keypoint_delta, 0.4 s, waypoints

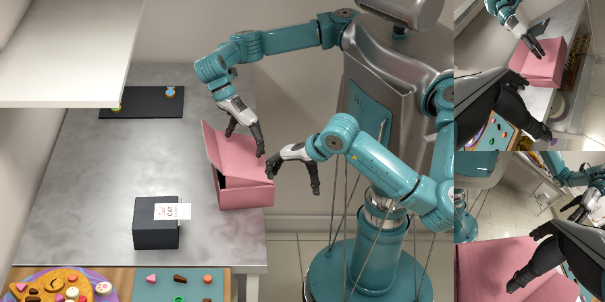R 50 999 1357, 0 100 0, 73 0 -68, 96, tips 15 -12 123, 21 105 124, 4 106 125. L 165 967 1155, 0 100 1, 82 0 -57, 96, tips 15 12 123, 21 -106 124, 4 -106 125. Base. Camera 2015, 0 60 80, 100 0 0

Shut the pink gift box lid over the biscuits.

R499501500503501496497501502t500500500i500500500m500500500 L500500501499500500499500500t500499500 B500500500
